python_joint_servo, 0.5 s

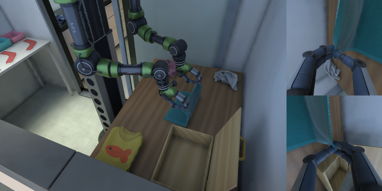R joints -20 -10 101 -4 -80 20, 510 -112 137, 79 0 -62, 62 0 79, 0, tips 0 -5 142, 12 6 144, -12 5 144. L joints -20 -9 100 -4 -79 21, 512 109 137, 79 0 -61, -61 0 -79, 0, tips 0 5 141, 12 -8 144, -12 -9 145. Torso joints 795. Base. Camera 659 -713 813, -39 61 -69, 87 48 -7
right.servo_j([-0.350, -0.169, 1.754, -0.071, -1.390, 0.357])
right.gripper.move(0.000)
right.move_thumb(0.000, -0.005, 0.142)
right.move_index(0.012, 0.006, 0.144)
right.move_middle(-0.012, 0.005, 0.144)
left.servo_j([-0.357, -0.165, 1.748, -0.075, -1.384, 0.360])
left.gripper.move(0.000)
left.move_thumb(0.000, 0.005, 0.141)
left.move_index(0.012, -0.008, 0.144)
left.move_middle(-0.012, -0.009, 0.145)
torso.move(0.795)
base.move(0.000, 0.000, 0.000)

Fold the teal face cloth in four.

right.servo_j([-0.373, -0.207, 1.764, -0.076, -1.363, 0.382])
right.move_thumb(0.000, 0.012, 0.132)
right.move_index(0.012, -0.008, 0.138)
right.move_middle(-0.012, -0.008, 0.138)
left.servo_j([-0.369, -0.204, 1.755, -0.078, -1.354, 0.375])
left.move_thumb(0.000, -0.009, 0.133)
left.move_index(0.012, 0.005, 0.138)
left.move_middle(-0.012, 0.006, 0.138)
